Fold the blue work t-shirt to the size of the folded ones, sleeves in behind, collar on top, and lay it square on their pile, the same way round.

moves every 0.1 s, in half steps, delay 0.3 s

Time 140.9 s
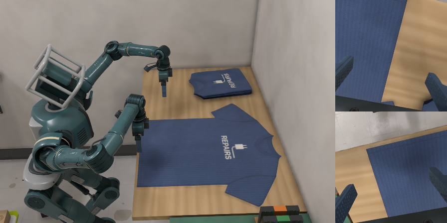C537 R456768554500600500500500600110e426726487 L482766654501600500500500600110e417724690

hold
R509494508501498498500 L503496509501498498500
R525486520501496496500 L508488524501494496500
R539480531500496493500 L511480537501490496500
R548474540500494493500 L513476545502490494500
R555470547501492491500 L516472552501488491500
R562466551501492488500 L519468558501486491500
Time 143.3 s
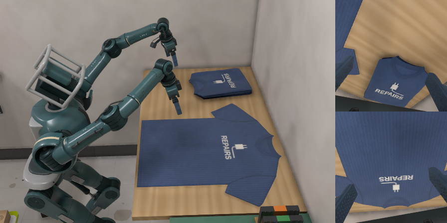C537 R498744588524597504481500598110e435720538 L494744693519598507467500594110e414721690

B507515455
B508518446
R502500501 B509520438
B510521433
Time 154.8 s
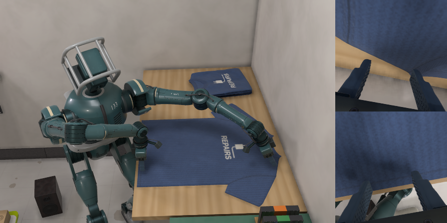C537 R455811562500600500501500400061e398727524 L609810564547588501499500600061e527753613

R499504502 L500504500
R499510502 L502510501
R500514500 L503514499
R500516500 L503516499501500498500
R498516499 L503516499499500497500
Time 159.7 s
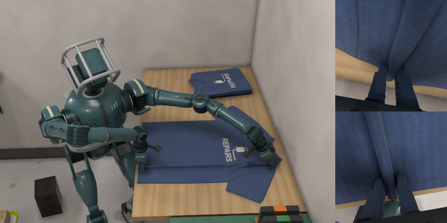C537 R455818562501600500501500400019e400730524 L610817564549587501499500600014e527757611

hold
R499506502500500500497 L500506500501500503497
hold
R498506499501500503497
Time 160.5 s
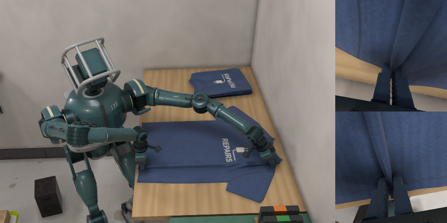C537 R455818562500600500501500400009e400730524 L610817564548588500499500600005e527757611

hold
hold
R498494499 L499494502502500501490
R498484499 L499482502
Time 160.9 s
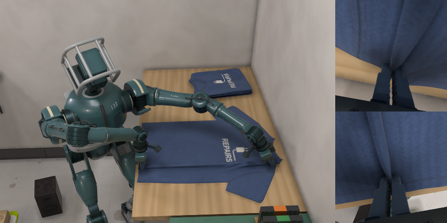C537 R455818562501600500501500400005e400730524 L610817564549587500499501600006e527757611

R500486500 L500484500
R500490500 L500490500
R500486500 L500486500
R498474499 L497474501
R496466499 L497468501
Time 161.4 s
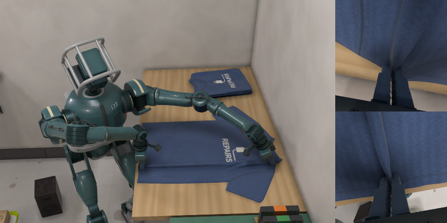C537 R455816562500600500501500400004e399729524 L610815564548588500499500600005e527756612

R496464499 L497464501
R496462499 L496462499
R496460499 L496458499
R494456498 L493456500
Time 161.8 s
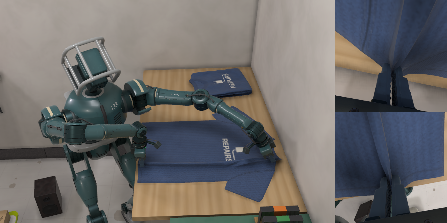C537 R454811562500600500501500400004e398726524 L610810564548588500499500600005e527753613

R492454497499500502500 L493454500
R491450496497500501500e481470507 L492450502498498499500
R489450495497498501500 L487450501496498499500
R485446490494498501500 L483448503494498501500
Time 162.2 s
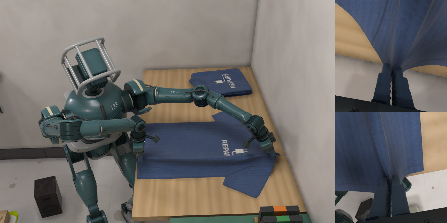C537 R453802562500600500501500400004e394722523 L609801564548588500499500600005e527749615

R482446488493498500500 L483446503493498500500
R480444487491496499500 L481442504491496499500
R478442483490496501500 L478442504490496501500
R476442479487496501500 L476442503490496501500
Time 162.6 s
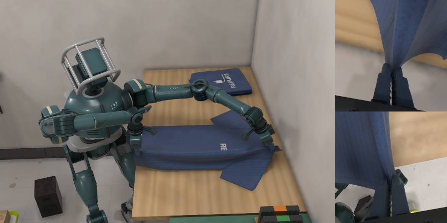C537 R451790561500600497502497400004e389716524 L606790564548587499498503600005e527743619

R474440478487496501500 L473442504488494499500
R472440477487494501500 L469440506486494500500
R472438477486494500500 L469438506486494500500
R472440474486494500500e458472513 L469440506486494500500
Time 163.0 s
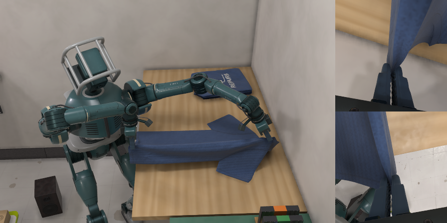C537 R446777557501599490505490401004e382710525 L601777565549587494495510599005e527738626

R472440474487494498500 L468440505486494500500
R472442474487494498500 L469442503487494498500e492482526
R473442472487494498500 L470442502488494499500
R471442471487496498500 L467444502488494499500
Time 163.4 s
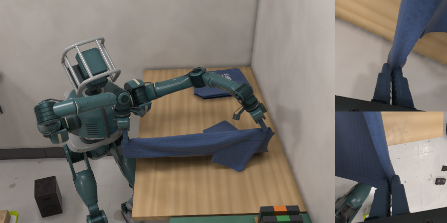C537 R440764552502598480509480403004e373704527 L594763566550586487491520597005e526735634

R471444468486496500500 L466444501487494498500
R472444467486494500500 L467444502487494498500
R472446467488494499500 L468446500487494498500
R471448464487494498500 L465448498487494498500
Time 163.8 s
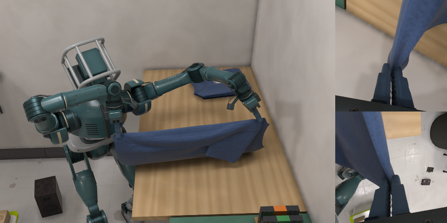C537 R433751546504595471513470405004e364700529 L587750567551584481487530595005e524731639

R471448461487494498500e456494504 L465450498488494497500
R471450461487494498500e458494505 L465450498488492497500
R472454462487494498500 L466452496487492498500
R474456463487494498500 L465456495487494498500
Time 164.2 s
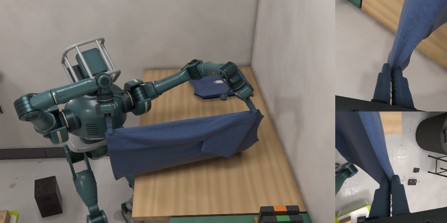C537 R427739538507592461516461409004e356699529 L580738567554581475483539590005e523729642

R474456463488492497500 L466460496489494498500
R474458463488492497500 L466458496489494498500
R476462464489494498500 L469462496489494498500
R479464464489496498500 L469464496488494497500
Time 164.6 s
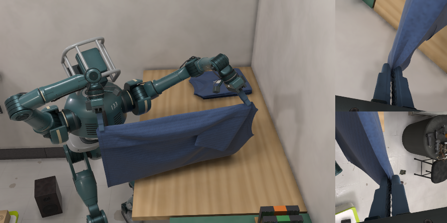C537 R421729530511588453520452415004e347699530 L572728566557577470480548585005e522726644

R479466467489496498500 L472466495489494498500e489484505
R480470469489494498500 L473470497492494497500
R481472470489494498500 L473472497492494497500
R485474473492496497500 L476474496491496496500
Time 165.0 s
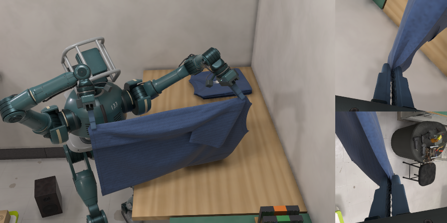C537 R415720522515583447523445420004e341700529 L565719565560573467477555580005e520723644

R485476476492496497500 L478476497492496497500
R486480478492496497500 L479480498494496498500
R488484482494498498500 L482482498494496498500
R493490488 L491490499
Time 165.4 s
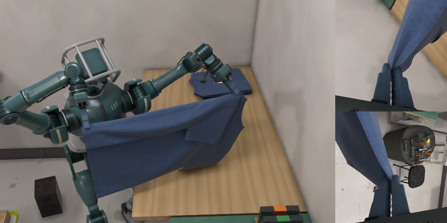C537 R411714515519579442525439425004e336702528 L559713564563569465476561575005e518720644

hold
hold
hold
hold
